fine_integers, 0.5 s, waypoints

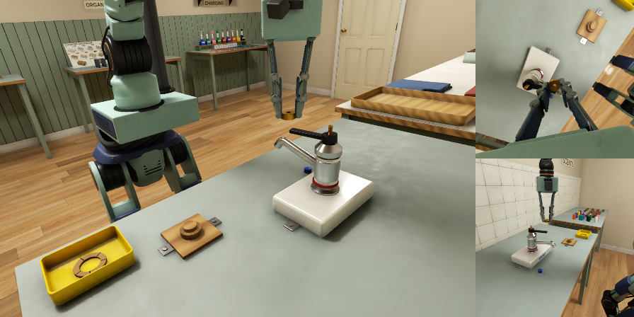R 525 102 223, 0 0 -100, -75 -66 0, 24. Base. Camera 862 -307 374, -70 57 -44, 65 75 -6
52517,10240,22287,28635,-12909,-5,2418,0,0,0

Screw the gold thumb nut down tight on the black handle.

57442,14381,23180,31289,2570,22,1505,-2,3,0
